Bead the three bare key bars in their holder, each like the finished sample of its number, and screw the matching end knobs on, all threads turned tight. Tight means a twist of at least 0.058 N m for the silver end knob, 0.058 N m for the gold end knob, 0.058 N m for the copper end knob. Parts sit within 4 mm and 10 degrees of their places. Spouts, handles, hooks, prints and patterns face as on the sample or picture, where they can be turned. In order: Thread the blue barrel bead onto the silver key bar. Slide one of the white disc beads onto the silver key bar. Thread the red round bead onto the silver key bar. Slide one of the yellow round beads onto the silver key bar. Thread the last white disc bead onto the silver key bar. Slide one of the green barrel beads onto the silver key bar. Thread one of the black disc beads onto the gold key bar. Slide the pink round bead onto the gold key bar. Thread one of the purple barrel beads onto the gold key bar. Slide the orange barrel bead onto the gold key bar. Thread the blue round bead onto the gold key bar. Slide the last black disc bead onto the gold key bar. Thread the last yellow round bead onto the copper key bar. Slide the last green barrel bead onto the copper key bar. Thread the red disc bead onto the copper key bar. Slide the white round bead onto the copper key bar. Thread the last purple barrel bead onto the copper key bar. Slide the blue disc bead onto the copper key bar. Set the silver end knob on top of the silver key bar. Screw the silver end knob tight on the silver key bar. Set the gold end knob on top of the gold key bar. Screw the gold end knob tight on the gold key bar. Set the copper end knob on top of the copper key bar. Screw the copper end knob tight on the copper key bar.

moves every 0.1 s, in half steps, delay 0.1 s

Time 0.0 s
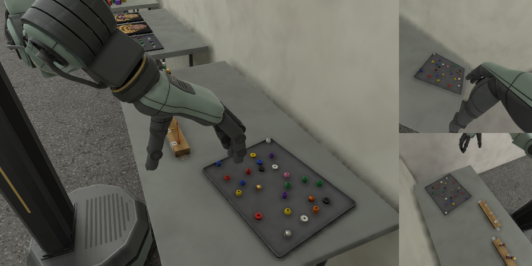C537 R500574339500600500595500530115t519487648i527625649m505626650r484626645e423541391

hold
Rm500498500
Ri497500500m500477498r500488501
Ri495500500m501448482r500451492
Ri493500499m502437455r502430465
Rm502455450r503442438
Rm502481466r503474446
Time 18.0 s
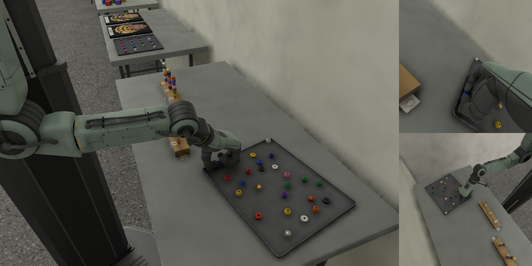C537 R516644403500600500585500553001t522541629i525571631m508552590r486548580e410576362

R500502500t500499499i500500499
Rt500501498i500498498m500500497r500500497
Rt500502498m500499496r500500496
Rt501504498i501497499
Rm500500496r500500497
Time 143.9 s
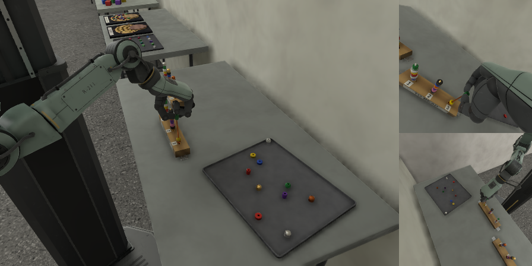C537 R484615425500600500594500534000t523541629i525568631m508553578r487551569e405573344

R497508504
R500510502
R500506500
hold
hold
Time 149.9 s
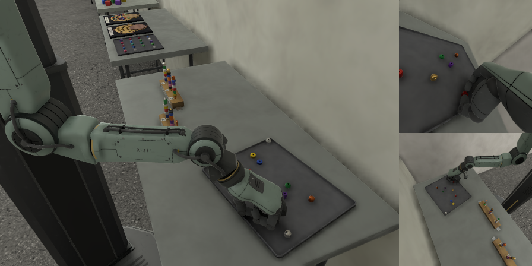C537 R538644355502600499596497472004t522539629i524572631m508552589r487549580e421576365

Rt500503500i500495500
Rt500500499i500499499
Rt501503498i501498498m500500498r500500498
Rt501505497i501496497m500500496r500500496
R500498500t501506497
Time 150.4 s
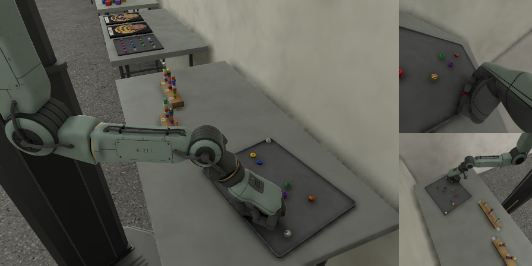C537 R538644355502600499596497472003t522539629i525569630m508552588r487549578e421576365

R500484500t501507497i501494498m500500496r500500496
R498466502m500500496r500500497
R490448511m500500496r500500497
R482436524m500500496r500501497
R469432542
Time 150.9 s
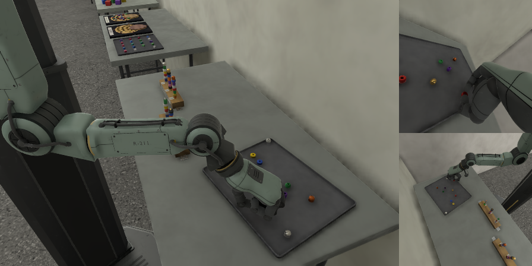C537 R537636357503600499596497472002t522539629i525569631m508553581r487549573e420576365

R457434556m500500496r500501497
R450442565
R445452570m500501497r500501497
R442462574
R442466578
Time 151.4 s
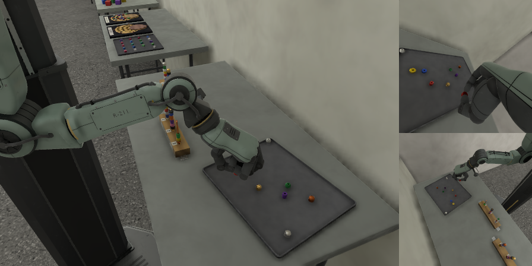C537 R524620373503600498596496472003t522539629i525569631m508553576r487550568e409576363

R442470578
R442474576
R442480574
R442484574
R444486574
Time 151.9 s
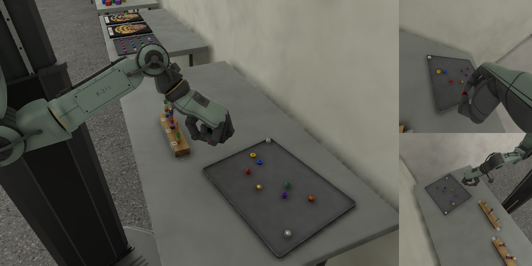C537 R508612394503600498596496472003t522539629i525569631m508554576r487551568e404574355

R444488574
R444492574
R442496574
R444502572502498502500
R449510569
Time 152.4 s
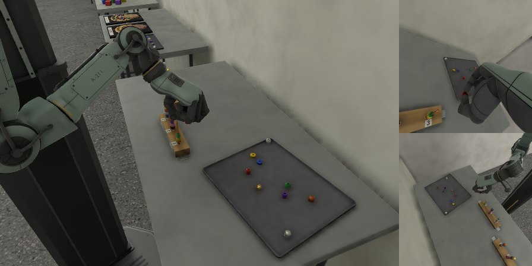C537 R492610414504600499596496472003t522539629i525569631m508554576r487551568e411575351

R459518556
R472524538
R485522520
R495512507
hold
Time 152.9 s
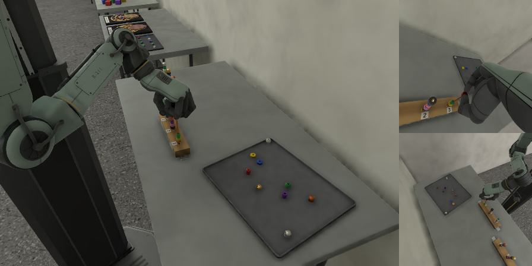C537 R484614425503600499596497473003t522539629i525569631m508554576r487551568e416575353

hold
R500502502
R500506502
R502510502
R500512500
